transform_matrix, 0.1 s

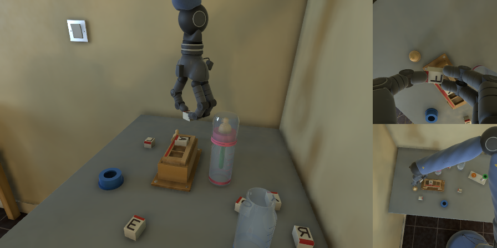R 692 -534 124, 1 0 -100, -46 -89 -1, 27, tips 0 -26 158, 15 24 159, -15 23 159. Base. Camera 123 -755 365, 85 34 -41, 39 -92 3
matrix: 0.890 -0.455 0.009 0.692 -0.455 -0.890 0.003 -0.534 0.007 -0.007 -1.000 0.124; gripper: 0.027; thumb: 0.000 -0.026 0.158; index: 0.015 0.024 0.159; middle: -0.015 0.023 0.159
base: 0.000 0.000 0.000

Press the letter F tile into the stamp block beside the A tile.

matrix: 0.991 -0.132 -0.005 0.657 -0.132 -0.991 0.011 -0.537 -0.006 -0.010 -1.000 0.128; gripper: 0.012; thumb: 0.000 -0.005 0.147; index: 0.015 0.007 0.152; middle: -0.015 0.007 0.151
